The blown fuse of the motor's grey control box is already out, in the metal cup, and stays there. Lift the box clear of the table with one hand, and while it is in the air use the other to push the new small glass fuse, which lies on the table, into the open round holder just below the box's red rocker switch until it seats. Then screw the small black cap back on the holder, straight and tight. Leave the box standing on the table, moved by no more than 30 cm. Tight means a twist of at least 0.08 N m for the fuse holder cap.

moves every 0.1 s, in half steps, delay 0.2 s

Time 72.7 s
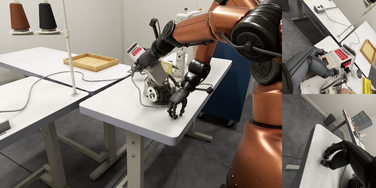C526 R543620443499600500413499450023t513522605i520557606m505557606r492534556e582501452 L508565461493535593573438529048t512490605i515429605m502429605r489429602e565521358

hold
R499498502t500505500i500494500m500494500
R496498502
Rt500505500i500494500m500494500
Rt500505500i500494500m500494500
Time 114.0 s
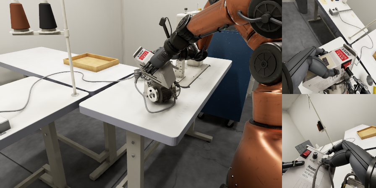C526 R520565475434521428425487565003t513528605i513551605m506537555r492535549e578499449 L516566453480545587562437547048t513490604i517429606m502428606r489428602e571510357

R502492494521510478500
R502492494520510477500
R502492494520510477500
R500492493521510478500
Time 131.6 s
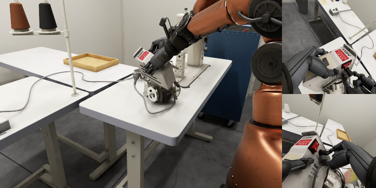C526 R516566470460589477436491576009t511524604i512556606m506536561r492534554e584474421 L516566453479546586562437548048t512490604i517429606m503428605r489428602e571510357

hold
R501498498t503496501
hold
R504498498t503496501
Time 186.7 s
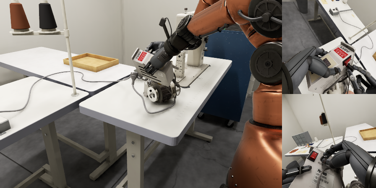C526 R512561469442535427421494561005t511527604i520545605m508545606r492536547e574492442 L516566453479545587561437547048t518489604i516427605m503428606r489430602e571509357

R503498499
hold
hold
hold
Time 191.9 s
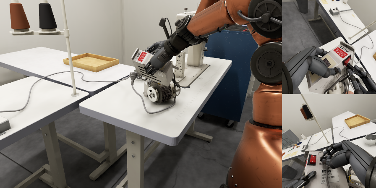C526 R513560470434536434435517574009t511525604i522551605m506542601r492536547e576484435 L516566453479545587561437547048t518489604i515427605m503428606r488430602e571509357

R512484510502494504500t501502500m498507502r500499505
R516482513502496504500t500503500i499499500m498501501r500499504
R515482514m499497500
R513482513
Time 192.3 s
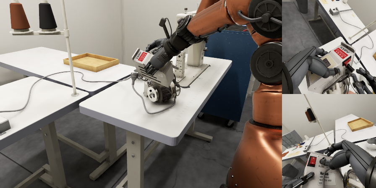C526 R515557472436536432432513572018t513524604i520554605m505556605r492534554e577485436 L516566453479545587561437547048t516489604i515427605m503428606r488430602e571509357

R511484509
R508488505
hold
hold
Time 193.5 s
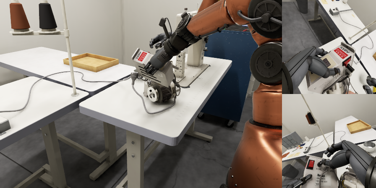C526 R519551477435535432432513572015t512525604i520553605m505553605r492533555e579484435 L516566453479545587561437547048t517489604i515427605m503428606r488430602e571509357

R528442530 L498492499496510507500
R527438535 L497492498492516512500
R525438535 L497492498487520516500
R522438536 L496490499486522517500
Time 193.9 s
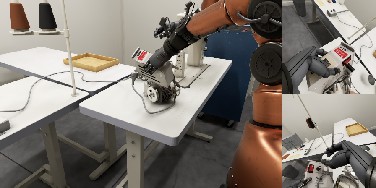C526 R524539484436536432432513572015t512525604i520553605m505553605r492533555e581482434 L515566453483549586568443546048t517489604i515427605m503428606r488430602e571510357

R519440536 L496490499486524517500
R519446534 L494490501486524517500
R515454529 L494490501485524519500
R510464521 L496490499485524519500
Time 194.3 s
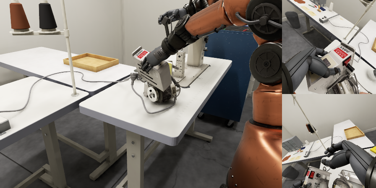C526 R528527492436536432432513572015t512525604i520553605m505553605r492533555e582483435 L514566453491557582582458538048t518489604i515427605m503428606r488430602e570511356

R507476512 L496490499485524519500
R505488503 L496490499483524518500
L496490499483524518500
L497488501485524519500
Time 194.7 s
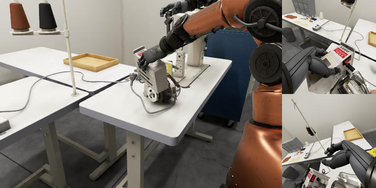C526 R529522496436536432432513572015t512525604i520553605m505553605r492533555e582484437 L513566454497567574593475526048t519489604i515427605m503429606r488431602e569512356

L497488501485524519500
L496490499486522517500
L496490499488518514500
L498490499491514511500
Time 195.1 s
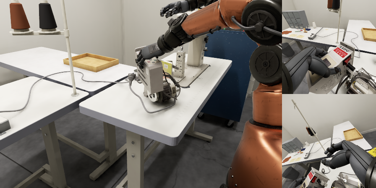C526 R530522496436535432432513572015t512525604i520553605m505553605r492533555e582484437 L513565454499574567599489513048t520489604i515427605m503429606r488431602e568512356

L501492498496510507500
L501492498498504503500t500457484i502530494r501507499
L501492496
hold
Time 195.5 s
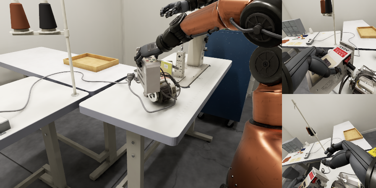C526 R530522496435535432432513572015t512525604i520553605m505553605r492533555e582484437 L512565454500579562600497504048t520489604i515428605m503429606r488432602e567513356

hold
hold
R501500498 L501496498
R501512498e500516500 L501508498e503512499
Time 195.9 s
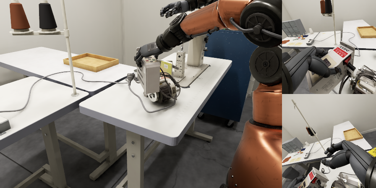C526 R530522496435535432432513572015t512525604i520553605m505553605r492533555e582484437 L512565454500579562600497504048t520489604i516428605m503429606r488432602e568513356

R501530498e500534500 L502524497e503528499
R501544498e500544500 L502538497e501540498
R501550498e501544503 L499544497t499457484i501529494r502507499e500542500
R502548497e501542503 L501544496e500542500
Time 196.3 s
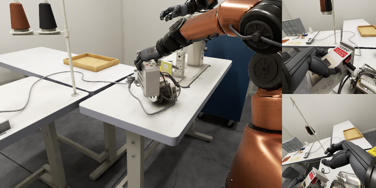C526 R529528496436535432432513572015t512525604i520553605m505553605r492533555e582490437 L512571454500579562600497504048t520489604i516428605m503430606r488432602e568519356

R502544497e500542500 L502538497e499540497
R501538498e500542500 L502532497e499538497
R503530499e501540498 L501524498e499536497
R503516499e501528498 L501510498e499524497
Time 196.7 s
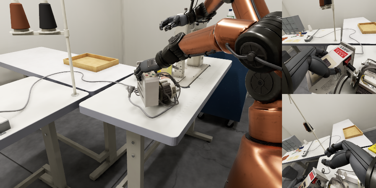C526 R529538496435535432432513572015t512525604i520553605m505553605r492533555e582497437 L512581454500579562600497504048t519489604i516428605m503429606r489432602e568527357

L503506499
R500498500
hold
hold
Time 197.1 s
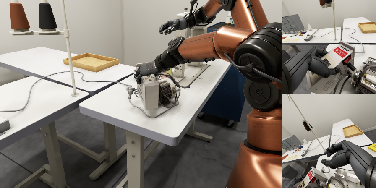C526 R530540496435536432432513572015t512525604i520553605m505553605r492533555e582503437 L512582454500578562600497504048t519489604i516428605m503429606r489432602e568531356

L506504499
L509502494497498501500
L515504488496494502500
L520504484496492502500
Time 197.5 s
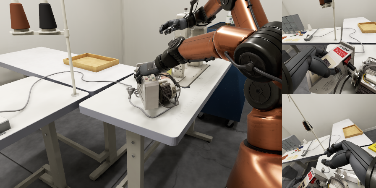C526 R529541495435536432432513572015t512525604i520553605m505553605r492533555e582503437 L512583453500578562600496505048t519489604i516428605m503429606r489432602e568531355

L521506478497490501500
L523514477500490500500
L517518478500492500500
L513518484
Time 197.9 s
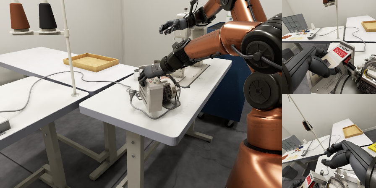C526 R529541496435535432432513572015t512525604i520553605m505553605r492533555e582503437 L515585450496579561599497511048t519489604i516428605m503429606r489432602e570527355

L507520490497498501500
R502500501 L505522496
L504522501
L504518505500500500500
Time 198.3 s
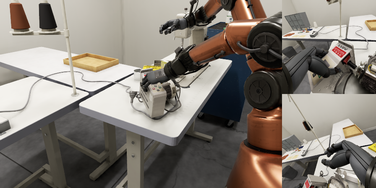C526 R530540495436536432432513572015t512525604i520553605m505553605r492533555e582503437 L517589446493579560599498514048t519489604i516428605m503430606r489432602e573524355

hold
hold
hold
L507506507
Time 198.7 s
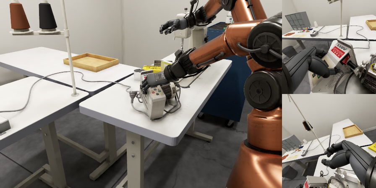C526 R530540495435536432432513572015t512525604i520553605m505553605r492533555e582503437 L517590445493579561599498515048t518489604i516428605m503430606r489432602e573524355

L508504503
R500500500 L508498498
R500500500 L507490493
L504486486
L498484482
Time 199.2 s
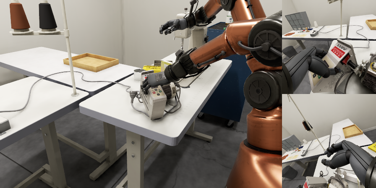C526 R530541496435536432432513572015t512525604i520553605m505553605r492533555e582503437 L518590445493579561599498514048t519489604i516428605m503430606r489432602e573522354

L487484484499500502500
R501498498 L479490491498500503500
L476498501494502506500
L475498510492502509500
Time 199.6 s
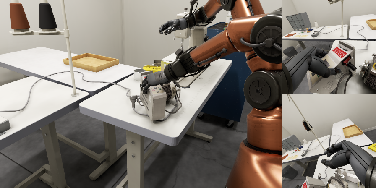C526 R529541496436536432432513572015t512525604i520553605m505553605r492533555e582503437 L516589442492580559599499514048t518490604i516428605m503430606r489432602e572521353

L478498519492502509500t500456484r499507499
L483500530493504507500
L485502531
R501498498 L487498527499502502500
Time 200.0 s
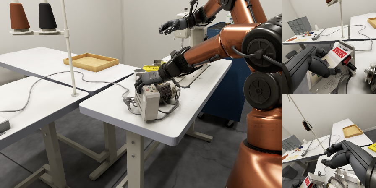C526 R529541496435536432432513572015t512525604i520553605m505553605r492533555e582503437 L510590446489583554599505512048t518490605i516429605m503430606r488432602e570529357

L491496518
L495494511500500500500
L497494505
hold
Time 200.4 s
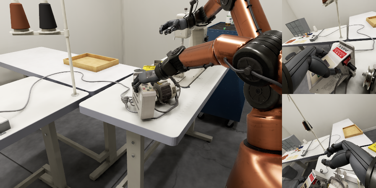C526 R529541496435536432432513572015t512525604i520553605m505553605r492533555e582503437 L508592451489584553599505512048t518490605i516429605m503430606r488432602e570537360

hold
hold
hold
L501492498
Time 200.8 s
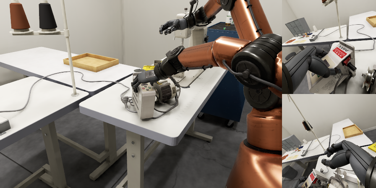C526 R529541496435536432432513572015t512525604i520553605m505553605r492533555e582503437 L508592451489584553599505512048t518490605i516429605m503430606r488433602e570538361

hold
L500492500
L500492500
hold
hold
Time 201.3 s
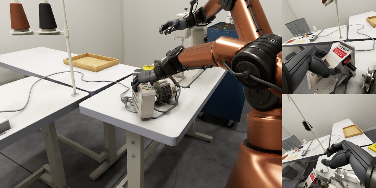C526 R529541496435536432432513572015t512525604i520553605m505553605r492533555e582503437 L508592452489584553599505512048t518490605i516429605m503430606r488433602e570538361

hold
hold
L502496501497500501500
L501498503496500499500
L501502506496500499500
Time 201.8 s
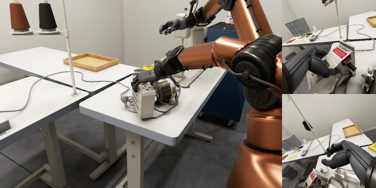C526 R529541496435536432432513572015t512525604i520553605m505553605r492533555e582503437 L508592452489584553599506512048t518490605i516429605m503430606r488433602e570539361

L499500504496500499500
L501500503496500499500
L501500503496500499500
L501502503494500501500
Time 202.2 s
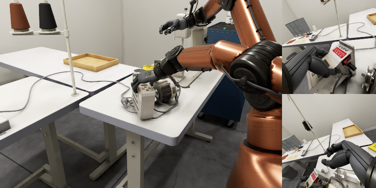C526 R529541496435536432432513572015t512525604i520553605m505553605r492533555e582503437 L508593453490586549599505512048t518490605i516429605m503430606r488433602e570542363

L499502502496500499500
L500504500
L501506498
L504508498
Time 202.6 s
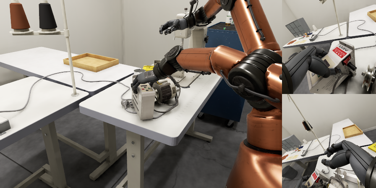C526 R530541496435535432432513572015t512525604i520553605m505553605r492533555e582503437 L507595454490588546599505512048t519490605i516429605m503430606r488433602e571548366

L502510497
L501492498
hold
hold
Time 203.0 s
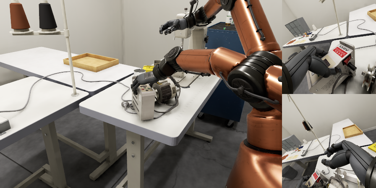C526 R530541496435535432432513572015t512525604i520553605m505553605r492533555e582503437 L507596454490588546599505511048t520490605i516429605m503431606r488433602e571548366

hold
hold
hold
L502496497
L502498497
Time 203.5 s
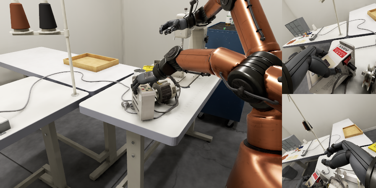C526 R529541496435535432432513572015t512525604i520553605m505553605r492533555e582503437 L507595454491588546599505511048t519490605i516429605m503431606r488433602e571548366

L501502498
L501504498
hold
hold
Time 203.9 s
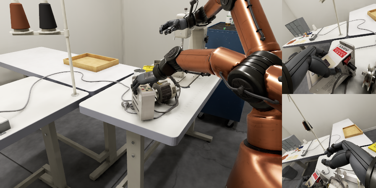C526 R529541496435535432432513572015t512525604i520553605m505553605r492533555e582503437 L507596454490588546599505511048t520490605i516429605m503430606r488433602e571548365

L501504498t498476495i501514499m501508498r501503500
L501500498t499500500i500501500m500501500r500501500
L503498499t500502500i500498500m500498500r500498500
Lt500504500i500496500m500496500r499496500
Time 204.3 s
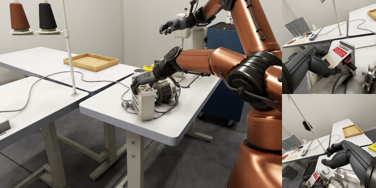C526 R530541496435536432432513572015t512525604i520553605m505553605r492533555e582503437 L507596454490588546599505511049t520491604i516428605m503430606r488433602e571548365

Lt498512499i500490500m500490500r500489500
Lt496516499i501485499m500483499r501484500
L501494498t494511499i501490499m500488499r501488500
L501486496t495503500i501497500m500497499r501494500
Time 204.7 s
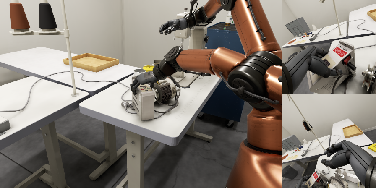C526 R530541496435535432432513572015t512525604i520553605m505553605r492533555e582503437 L507595454490588546599505511070t519502604i516417605m503420606r488423602e571548365

L501476491i501505501
L503464488
L505452482t499499500i500503500
L508442474
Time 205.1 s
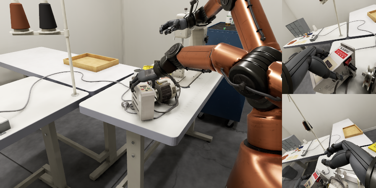C526 R530541496435535432432513572015t512525604i520553605m505553605r492533555e582503437 L508590453490588546599505511075t514505604i518417606m503417605r489416602e571543364

L510434463t499499500
L512428456
L513430451
L512436453
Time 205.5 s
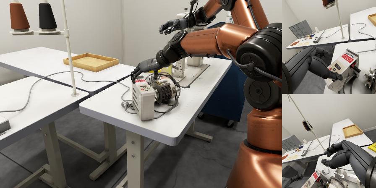C526 R530541496436535432432513572015t512525604i520553605m505553605r492533555e582503437 L510579447490588546599505511074t513504604i517417605m503417605r489416602e570532358

L509452465
L507468478
L505484489
hold
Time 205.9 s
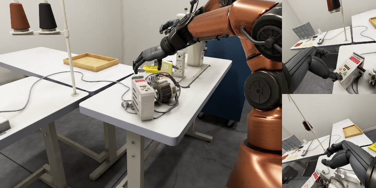C526 R530541496435536432432513572015t512525604i520553605m505553605r492533555e582503437 L512566438490588546599505511074t513504604i517417605m503417605r489416602e570517347

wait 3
L500500500
hold
L498502499
hold
hold
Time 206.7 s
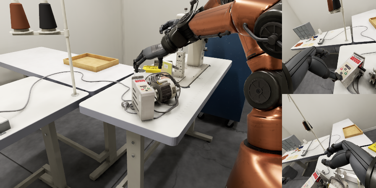C526 R530541496435536432432513572015t512525604i520553605m505553605r492533555e582503437 L512566437490588546599505511074t513504604i517417605m503417605r489416602e570517346

hold
Rt500488500i500512500m500512500
Rt500476500i500524500m500524500
Rt500467499i500534499m500531501
Rt500473499i500526499m500527500
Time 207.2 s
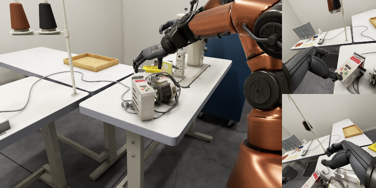C526 R530541496435536432432513572034t512516605i520563606m505563605r492533555e582503437 L512566437490588546599505511074t513504604i517417605m503417605r489416602e570517346

hold
Ri500504499
hold
hold
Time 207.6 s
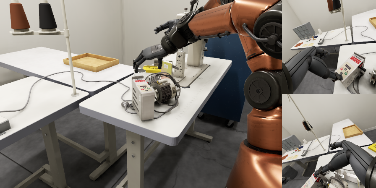C526 R530541496435536432432513572080t512490603i520589604m505589605r492533555e582503437 L512566437490588546599505511074t513504604i517417605m503417605r489416602e570517346

hold
hold
hold
hold
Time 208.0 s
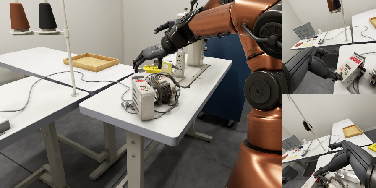C526 R530541496435536432432513572080t512490603i520587605m505590605r492533555e582503437 L512566437490588546599505511074t513504604i517417605m503417605r489416602e570517346

hold
hold
hold
hold
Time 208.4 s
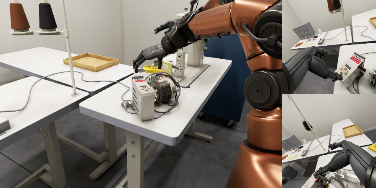C526 R530541496435536432432513572080t512490603i520587605m505590605r492533555e582503437 L512566437490588546599505511074t513504604i517417605m503417605r489416602e570517346

done
